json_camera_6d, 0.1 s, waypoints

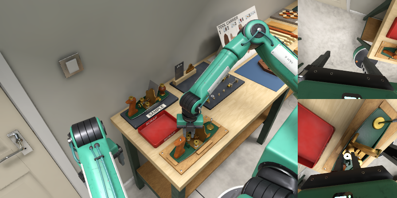R 185 167 1016, 8 73 68, 99 1 -12, 25. L -134 238 690, 9 72 69, 72 -52 46, 110. Base. Camera 894, -9 -72 -69
{"right": {"position": [0.185, 0.167, 1.016], "rotation": [0.091, -0.686, 0.722, 0.993, 0.005, -0.120], "gripper": 0.025}, "left": {"position": [-0.134, 0.238, 0.690], "rotation": [-0.693, -0.449, 0.563, 0.715, -0.525, 0.462], "gripper": 0.110}, "base": [0.000, 0.000, 0.000]}

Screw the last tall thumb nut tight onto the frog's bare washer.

{"right": {"position": [0.184, 0.166, 1.015], "rotation": [0.271, -0.675, 0.686, 0.959, 0.131, -0.250], "gripper": 0.000}, "left": {"position": [-0.134, 0.238, 0.691], "rotation": [-0.693, -0.450, 0.562, 0.715, -0.524, 0.462], "gripper": 0.110}, "base": [0.000, 0.001, 0.000]}
